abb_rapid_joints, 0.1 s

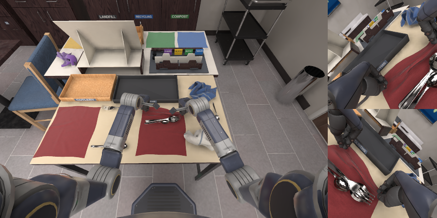R joints 24 20 -46 81 8 -59 11, 537 -104 25, -2 0 -100, 98 22 -2, 0, tips 15 39 124, 22 50 126, 4 48 125, -12 47 122, -28 49 110. L joints -9 20 -3 75 1 -60 0, 558 100 26, -3 1 -100, -98 21 3, 0, tips 14 -43 124, 21 -50 125, 4 -46 125, -13 -47 121, -28 -49 109. Torso joints 708. Base. Head 0 56. Camera 105 0 707, 56 0 -83, 0 -100 0
T_ROB_R: MoveAbsJ [23.7,20.0,-46.5,80.7,7.8,-59.0,11.2], vmax, fine, tool0;
T_ROB_R: g_MoveTo 0.0;
T_ROB_R: Set_thumb [15.1,38.7,124.4];
T_ROB_R: Set_index [21.8,50.1,125.6];
T_ROB_R: Set_middle [3.5,47.9,125.1];
T_ROB_R: Set_ring [-12.3,46.9,121.9];
T_ROB_R: Set_little [-28.1,48.9,109.6];
T_ROB_L: MoveAbsJ [-9.2,20.1,-2.6,75.5,0.8,-60.3,-0.2], vmax, fine, tool0;
T_ROB_L: g_MoveTo 0.0;
T_ROB_L: Set_thumb [14.0,-43.0,124.3];
T_ROB_L: Set_index [21.4,-49.6,125.4];
T_ROB_L: Set_middle [3.5,-45.8,124.9];
T_ROB_L: Set_ring [-12.7,-47.5,121.1];
T_ROB_L: Set_little [-27.7,-49.3,109.2];
Set_torso [707.6];
Set_base [0.0,0.0,0.0];
Set_head [0.0,56.1];

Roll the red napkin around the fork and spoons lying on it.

T_ROB_R: MoveAbsJ [23.6,20.3,-46.4,81.1,8.0,-59.7,11.3], vmax, fine, tool0;
T_ROB_R: Set_thumb [16.1,49.4,121.1];
T_ROB_R: Set_index [20.5,42.4,122.7];
T_ROB_R: Set_middle [3.9,46.1,124.3];
T_ROB_R: Set_ring [-12.3,47.6,121.9];
T_ROB_R: Set_little [-28.0,48.8,109.6];
T_ROB_L: MoveAbsJ [-9.2,20.2,-2.6,76.0,0.8,-61.0,-0.1], vmax, fine, tool0;
T_ROB_L: Set_thumb [15.8,-54.3,120.9];
T_ROB_L: Set_index [20.2,-41.9,122.5];
T_ROB_L: Set_middle [3.9,-43.6,123.8];
T_ROB_L: Set_ring [-12.7,-47.4,121.1];
T_ROB_L: Set_little [-27.5,-50.1,109.2];
Set_base [0.1,0.0,0.0];
